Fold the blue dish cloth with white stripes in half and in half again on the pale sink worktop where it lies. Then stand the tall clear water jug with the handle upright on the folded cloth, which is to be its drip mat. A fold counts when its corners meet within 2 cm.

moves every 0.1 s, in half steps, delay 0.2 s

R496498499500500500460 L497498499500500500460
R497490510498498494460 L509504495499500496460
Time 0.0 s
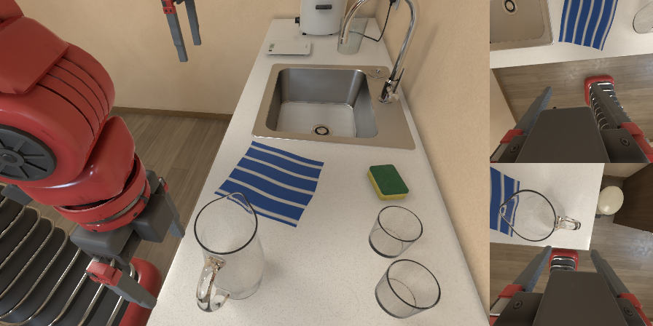C547 R464580280500600500478500402080e414508275 L461559397500600500478500402080e412497405

R496480527498498488460 L527514491499500492460
R497466552496494476460 L550528485497500484462
R497454577495492468471 L571542480497498478500e523552486
R509454601495490461500 L591552475494498470500
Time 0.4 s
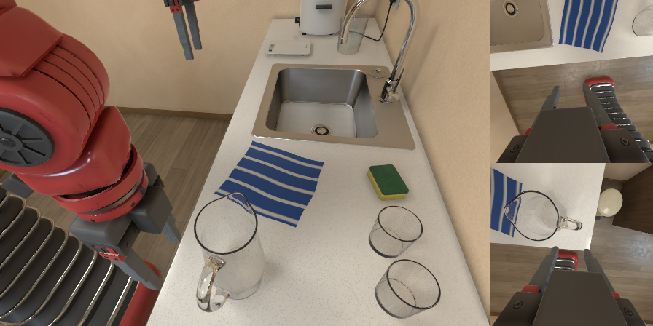C547 R464579282503600499478499402044e413508276 L463561397502600499478500402038e413497404

R524466619495490460500 L605558473493498467500
R545482626497490459500 L611560473494498464500
R558498628495490460500 L611560473493498462500
R570508624497490461500 L610556471493498460500
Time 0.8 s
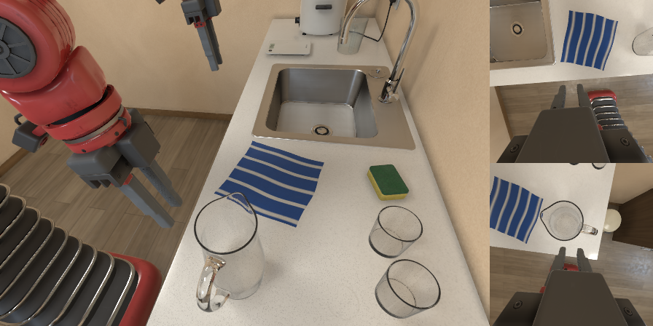C547 R467573298523597496483500401022e405510281 L477569393516599496479499402022e416505402

R574514623495490461500 L607554472493498460500
R576528618497490461500 L609552471493498460500
R579540613497490459500 L612552470493498460500
R577558596497492459500 L613554472493498462500
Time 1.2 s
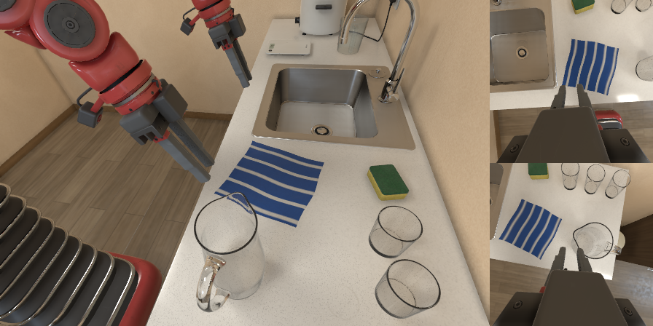C547 R478574317543590495488500401022e404511295 L495579389534594492480500402022e421512399

R575572584497492459500e511594576 L610554469493498462500e543582464
R565574567498492465500 L598546473495498466500e538580464
R552568548499494471500 L579536477497498472500
R534552526499496479500 L552526484497498480500
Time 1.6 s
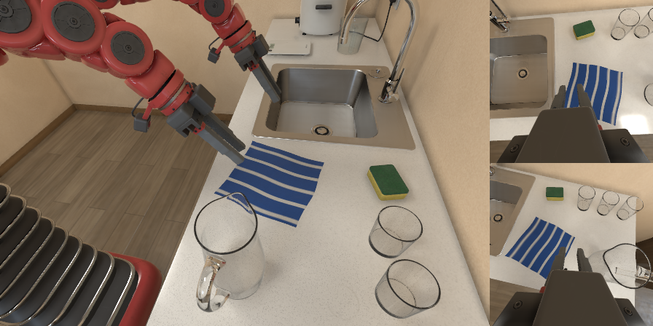C547 R490583333561579496493500400022e406515310 L513587385552585489480499402022e427521395

R517530511 L527510493500498487500
R503514501
R497504497499500496500
hold
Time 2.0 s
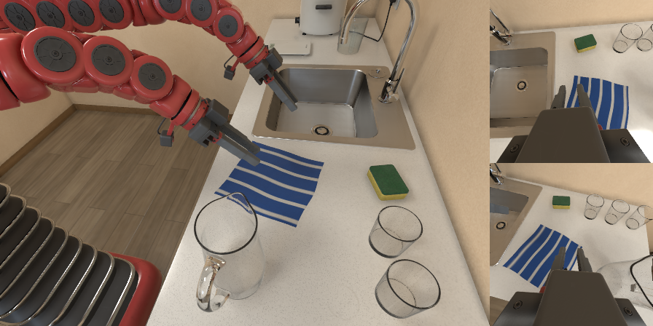C547 R496591338569573497495500400022e406528316 L522592383560579488481499402022e430530391

L495498498
hold
R497498499
R497504499e505506502 L495504498e505508496
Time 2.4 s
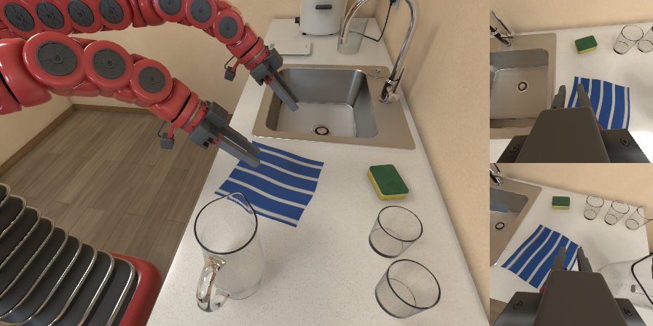C547 R496592338569572497495500400022e406530316 L522592383561579488481500402022e431530391

R497516499e505518502 L495516498e504522494
R497532497e505534502 L495534498e505538496
R497550497e503552503 L495550498e505552496
R497566497e503566503 L496564499e504560494
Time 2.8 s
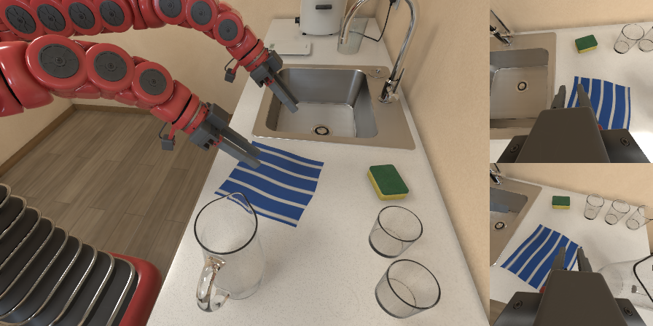C547 R496593338570572497495500400022e406531316 L522593383561579488481500402022e431531391

R495562498e503564503 L495560498e505560496
R495552498e503558501 L495552498e505554496
R496544499e503550501 L495544498e503548497
R497548497e505554502 L496548499e505552496
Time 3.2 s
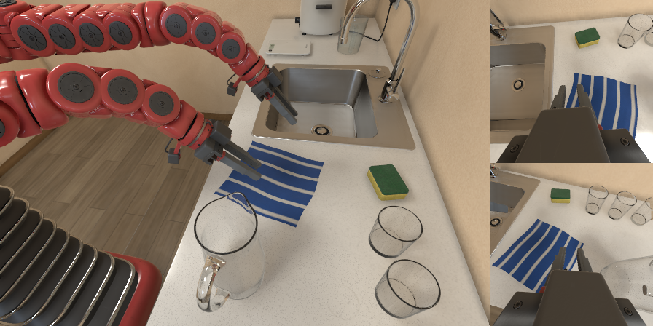C547 R496604338569572497495500400022e406539316 L522603383561579488481500402022e431540391

R497546497e505552502 L496546499e503550497
R497550499e503554503 L495548498e505552496
R497546499e503552501 L495546498e503550497
R496550499e503556501 L495548498e503554497
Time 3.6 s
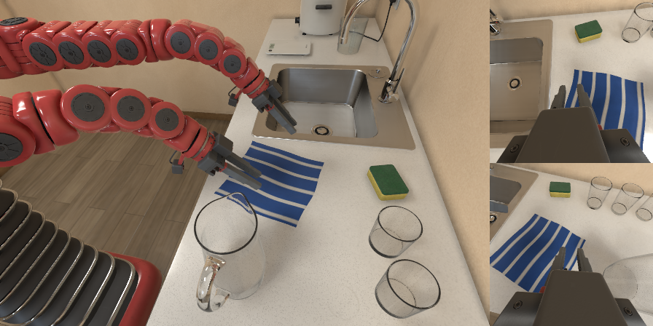C547 R496611338569572497495500400022e406547316 L522611383561579488481500402022e431548391

R495554498e503560501 L496554499e503558497
R497556497e503562501 L496556499e503562497
R497558497e504562501 L495558498e503562497
R497552499e504558501 L495552498e503560497
